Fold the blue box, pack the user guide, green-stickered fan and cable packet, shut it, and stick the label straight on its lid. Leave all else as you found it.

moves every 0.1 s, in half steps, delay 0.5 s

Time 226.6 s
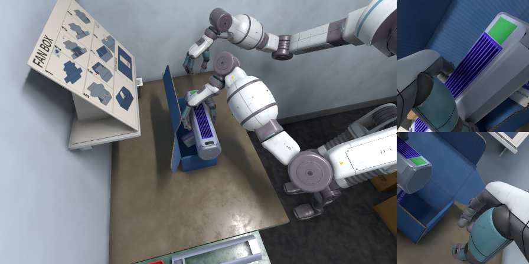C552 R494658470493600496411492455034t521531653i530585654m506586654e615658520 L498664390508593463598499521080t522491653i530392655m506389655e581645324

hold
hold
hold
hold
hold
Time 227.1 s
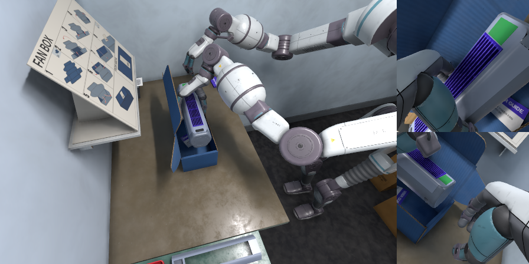C552 R494658470493600496411492455034t521531653i530585654m506586654e615658520 L488665406509592463597500523080t521491653i530392655m506389655e575635339

hold
L500496503
hold
hold
hold
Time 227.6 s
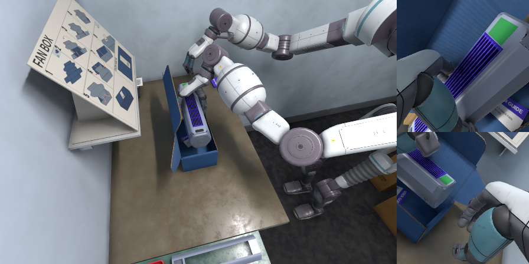C552 R494658470493600496411492455034t521531653i530585654m506586654e615658520 L489665406508593463597500523080t521491653i530392655m506389655e575635339

L498518499e498494493
L496538499e495488486
L494554498t502461494e493482482
L497556500500502500500e491476483
L500558500e491474483
L500560500e491478488
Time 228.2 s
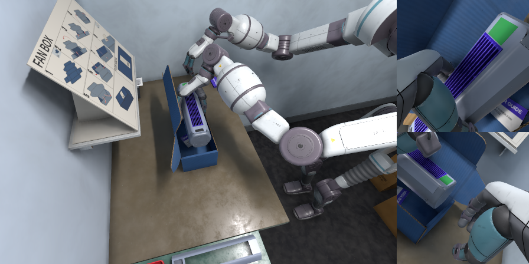C552 R494658470493600496411492455034t521531653i530585654m506586654e615658520 L489665406508593463597500523080t521491653i530392655m506389655e575634339

L500560500e498494496
L502558501e500500500
L502552501e497496500
L500542503e499498502
L502532501e502508504
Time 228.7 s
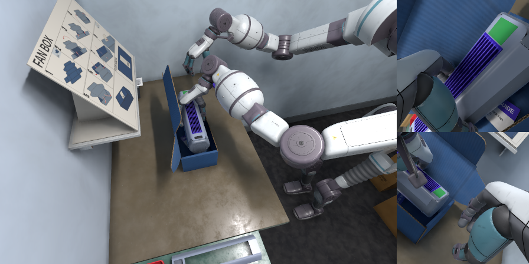C552 R494658470493600496411492455034t521531653i530585654m506586654e615658520 L488678406508592462598500522080t521491653i530392655m506389655e573630336

L502524501e505510504
L500514500
hold
hold
hold
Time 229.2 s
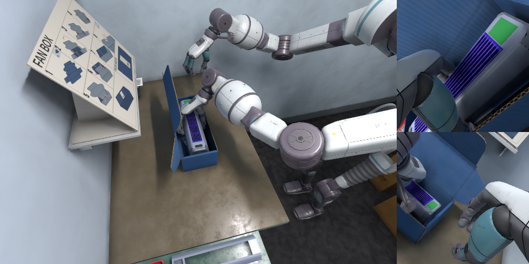C552 R494658470493600496411492455034t521531653i530585654m506586654e615658520 L487693406508592463598500522080t521491653i530392655m506389655e572629336

hold
hold
L501496498
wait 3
L500498500t501480499i500513499m500508499
Lt499500500i500501500m500501500
Lt500501500i500499500m500499500
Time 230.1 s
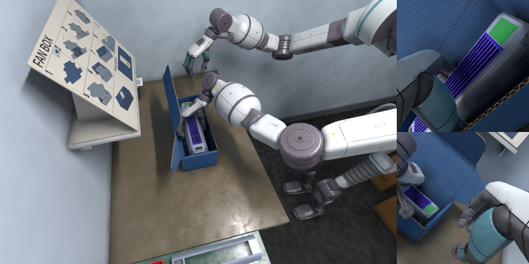C552 R494658470493600496411492455034t521531653i530585654m506586654e615658520 L488697406508593463598500522080t521491653i530392655m506389655e573630336

hold
Lt500499500i500499500m500499500
Lt500501500i500499500m500498500
Lt500505500i500495500m500494500
Lt500508500i499493500m500492499
Lt500508500m499492499
Lt500507499i500499500
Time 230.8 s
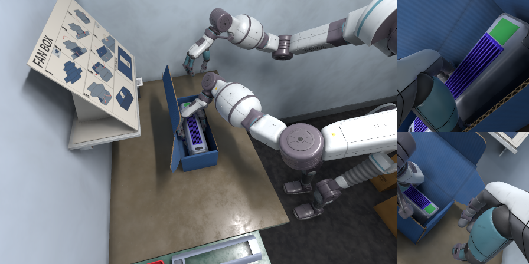C552 R494658470493600496411492455034t521531653i530585654m506586654e615658520 L487697405508593463598500522084t521494653i530390655m506388655e573630336

Lt500504499m499499499
Lt500499500m500501500
Lt500488501i500508501m500505500
Lt501479500i499515501m500508500
Lt501482500i500512501
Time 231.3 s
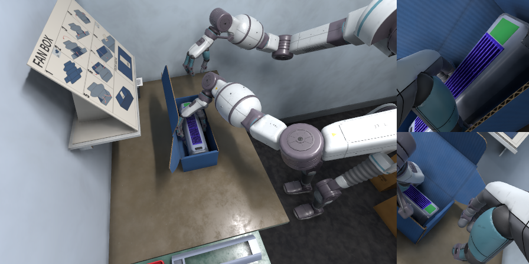C552 R494658470493600496411492455034t521531653i530585654m506586654e615658520 L487697405508593463598500522094t521497654i530383655m506383655e573630336

Lt500508499i500497499m500501500
Lt500510499m500499500
Lt500511499i500496499
Lt500509499i500498500m500499500
Lt500508498
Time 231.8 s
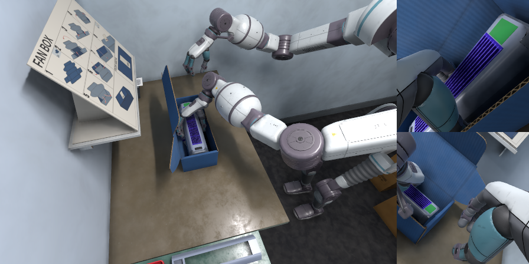C552 R495658470493600496411492455034t521531653i530585654m506586654e615658520 L488696405508593463598500522086t521493654i530388655m506385655e573630336

Lt500507498i500501500
hold
Lt500507499
hold
R504502505t500498500i500502500m500501500 L503492500t500507499
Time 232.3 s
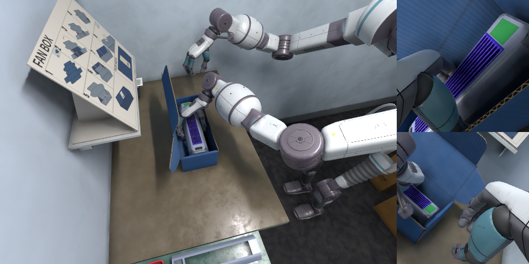C552 R494658470493600496411492455034t521531653i530585654m506586654e615658520 L487696405508593463598501522091t521497654i530385654m506386655e573630336

R520516530501504498500t500494500i500505500m500505500 L504454501
R536532558501506498500t500491500i500509500m500508500 L504408501t499506499
R547540577502508497500t500489500i500511500m500511500 L506380502e480446480
R550544579501510496500t500489500i500511500m500511500 L512384494501500498500e482446474
R549544578501510496500t500491500i500508500m500509500 L520400467506504499500t499500500e492460435
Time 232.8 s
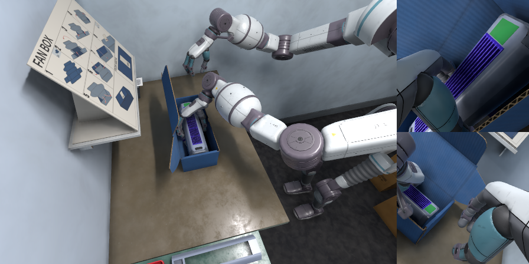C552 R494658470493600496411492455034t521531653i530585654m506586654e615658520 L487696405507593463598501522092t522499653i530386654m506386655e573630336

R544544577501508496500 L529420436512510501500t500496501e505478395
R545544575504508495500 L542452406514514501500t500495501e523500359
R547542574504510495500 L549470391518516503500t500496501e538510345
R548542575504510495500 L552484386518516503500e553516339
R546544578502508497500 L553486389518516503500e564514345
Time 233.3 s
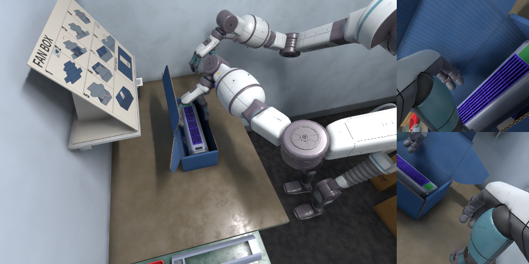C552 R503666484494600497409494460057t521520653i530597654m506597655e628658527 L489676405507593464598501522097t521504652i530386654m506385655e570621331

R546544578504508495500 L551486391519516502500t500499500e575512351
R542542573502508494500 L553486389519516502500e585508353
R527526546502506497500 L552488386519518502500e597504358
L552488386520518503500e608498363
R502500501 L551488388520518503500e617492371
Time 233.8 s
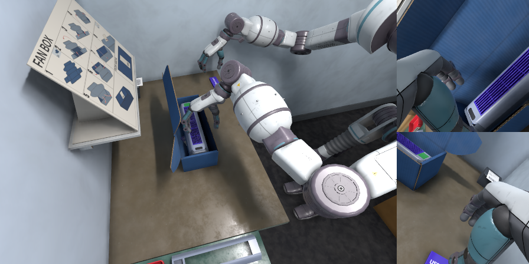C552 R516678506497600499405497468067t521514653i530601654m506602654e645659534 L500663382499597476600503508093t521499653i530386654m506385655e577620297

L548490395519516502500e616488385
L532494432512510501500
L514498473
hold
hold
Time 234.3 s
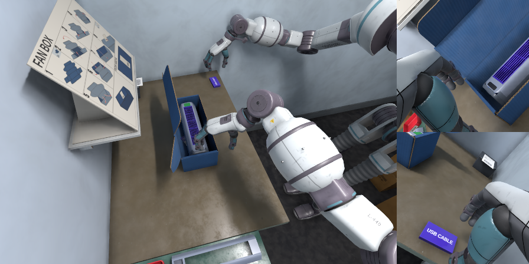C552 R523685518499600499404499472067t521514653i530601654m506602654e656660536 L512659358493599491600507494092t521498653i530386654m506385655e599622261

L498502499
hold
hold
R500498497 L500502497
R500498497 L500502497
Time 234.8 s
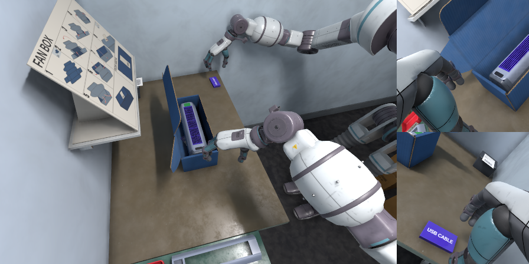C552 R523685518500600500404500472067t521514653i530601654m506602654e656659536 L519657344491600500599509487092t521498653i530386654m506385655e615620246

hold
hold
hold
R495528484
R492556468500498500500
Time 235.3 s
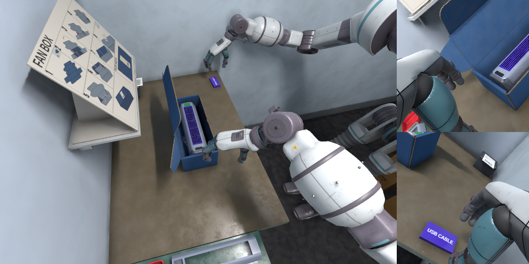C552 R523685518500600500404500472067t521514653i530601654m506602654e656659536 L519658344491600500599509488092t521498653i530386654m506385655e615620246

R492574464
R492566471
R497564485e504530475
R499556494
R500536500
hold
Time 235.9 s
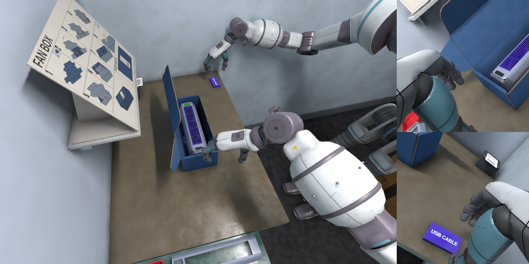C552 R523690514500600500404500472067t521514653i530601654m506602654e656661534 L519658344491600500599509488092t521498653i530386654m506385655e616620246

hold
Rt500503500i500498500m500498500
Rt500507500i500495500m500495500
Rt500510500i500491500m500491500
Rt500512500i500489500m500490500
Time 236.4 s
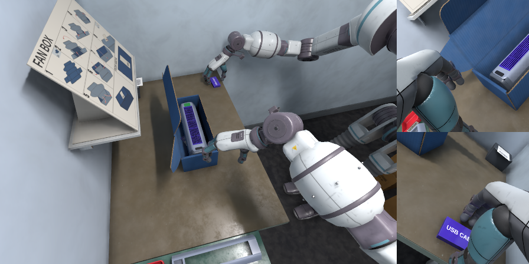C552 R522705511500600500404500471067t521514653i530601654m506602654e657667529 L519658344491600500599509488092t521498653i530386654m506385655e616620246

Rt500511500i500489500m500489500
Rt500510500i500489500m500489500
Rt500498500i500496500m500489500
Rt501511497i500493498m500497498
Rt503527493i500486496m500495497
Rt504540487i500480494m500493496
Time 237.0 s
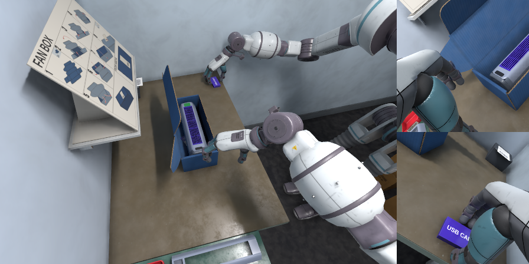C552 R522705511500600500404500471053t521522653i530595654m506596655e657667529 L519658344491600500599509488092t521498653i530386654m506385655e616620246

Rt503537488m500490496
Rt504537488i499477493m500487496
hold
Rt503526491i499482494
Rt504527490m501489497
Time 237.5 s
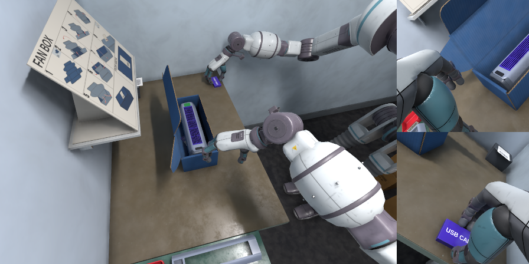C552 R522705511500600500404500471040t521526653i530586654m506587655e657667529 L519658344491600500599509488092t521498653i530386654m506385655e616620246

Rt504528490i500482494
Ri500482494
hold
hold
hold
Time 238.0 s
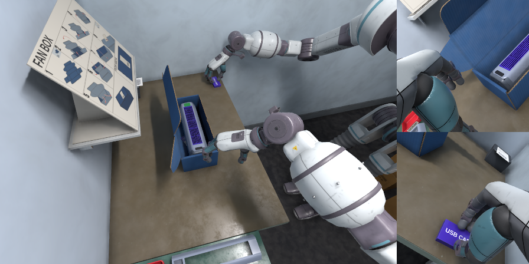C552 R521703511499600500404499471023t521538651i530580653m506585653e657667529 L519658344491600500599509488092t521498653i530386654m506385655e616620246

R501478498
R501446498
R499418502
R500416497
R497418488
R492424474
R482438448e456490499
R472452418498502499500
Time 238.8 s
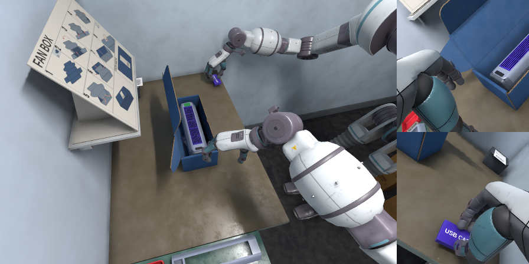C552 R522697511499600500404500471023t521538652i530580653m506585654e656665531 L519658344491600500599509488092t521498653i530386654m506385655e616620246

R467470396
R465480392500502500500
R466490390500502500500
R464490389e432524450
R464490389499502502500e430526443
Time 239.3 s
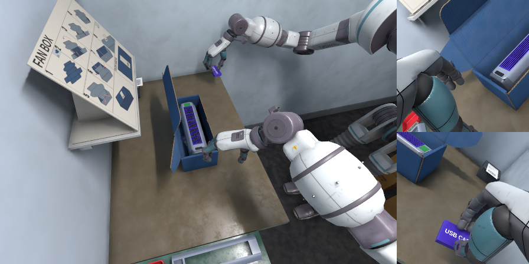C552 R520679505499600500404500471023t521538652i530580653m506585654e650660534 L519658344491600500599509488092t521498653i530386654m506385655e616620246

R464488389499502502500e428524439
R466490390500502500500e429520438
R466488390500502500500
R464488389
R464490389499502502500
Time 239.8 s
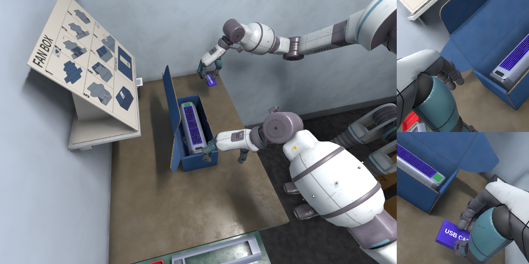C552 R511674475500600500404500473024t521538652i530580653m507585654e633663526 L519658344491600500599509488092t521498653i530386654m506385655e616620246

R466490390
R466488390499502502500
R466488390500502500500
R466492390500502500500
R472496402
